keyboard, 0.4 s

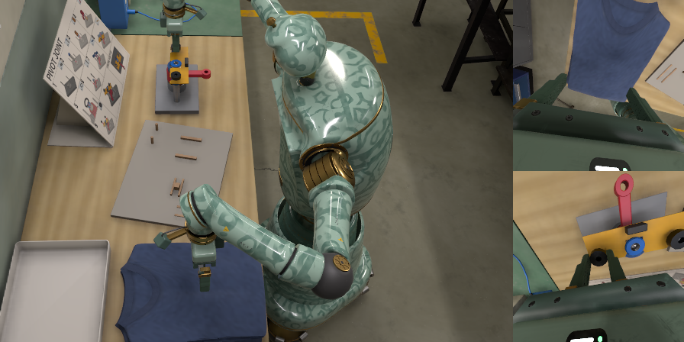R -172 1223 1521, 0 100 0, 7 0 -100, 30. L -39 1139 670, 0 100 0, -15 0 99, 110. Base. Camera 2164, 5 77 64, 100 -7 0

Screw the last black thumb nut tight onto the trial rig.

R> r1 w3 x29
